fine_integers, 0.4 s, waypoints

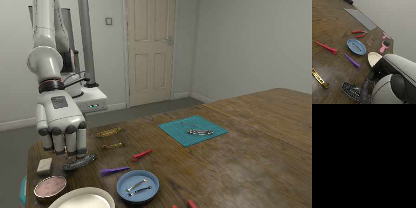R 609 -43 28, 3 0 -100, 99 10 3, 0, tips 24 59 154, 27 74 156, 9 63 91, -14 60 82, -31 59 74. Camera 1123 -87 368, -80 48 -35, 51 86 2
60893,-4297,2798,20924,23182,300,0,2441,5895,15428,2663,7423,15589,937,6344,9137,-1402,5952,8167,-3079,5886,7428

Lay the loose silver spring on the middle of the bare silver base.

60819,-3536,782,20905,23178,381,0,2479,6138,15304,2673,7295,15520,929,6318,9157,-1440,5923,8187,-3028,5870,7470
